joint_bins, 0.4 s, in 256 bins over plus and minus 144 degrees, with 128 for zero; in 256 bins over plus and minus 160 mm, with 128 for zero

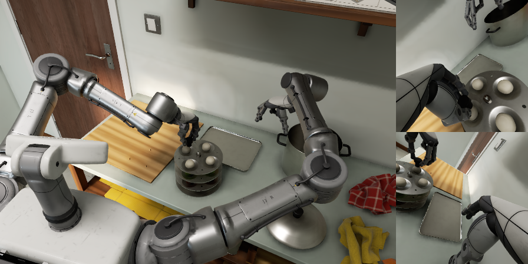R joints 82 76 -64 77 121 -72 -39, 702 -409 1048, 0 0 -100, 52 85 0, 104, tips 9 -9 133, 25 113 135, 7 111 135, -11 44 71. L joints 113 35 -95 115 67 -61 93, 580 -118 1013, 0 0 -100, -93 38 0, 25, tips 15 -28 134, 26 -69 136, 7 -70 135, -11 -47 60. Torso joints 628. Base. Camera -237 -385 1768, 74 21 -64, 27 -96 -1

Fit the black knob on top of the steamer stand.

128 128 128 128 128 128 128 255 128 128 128 128 128 128 128 128 128 128 128 128 129 124 129 126 128 127 130 23 128 128 128 128 128 128 128 128 128 128 128 128 128 128 128 128
